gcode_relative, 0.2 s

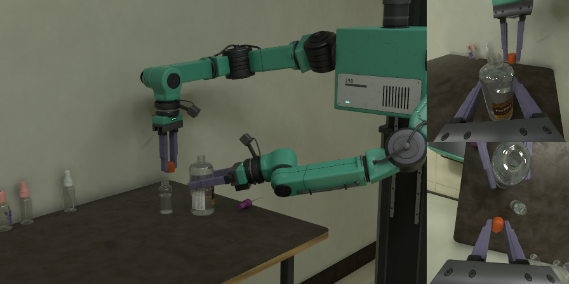R 446 -422 109, 1 0 -100, 98 20 1, 26. L 440 -321 84, 50 -83 -24, -86 -51 0, 60. Camera 1397 722 523, -68 -70 -23, -71 70 -2

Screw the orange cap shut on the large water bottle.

T1 G91 G1 X-2.4 Y19.8 Z40.1 A0.1 B0.0 C21.3 S18.6
T2 G91 G1 X0.0 Y0.0 Z0.0 A0.0 B0.0 C0.0 S52.5
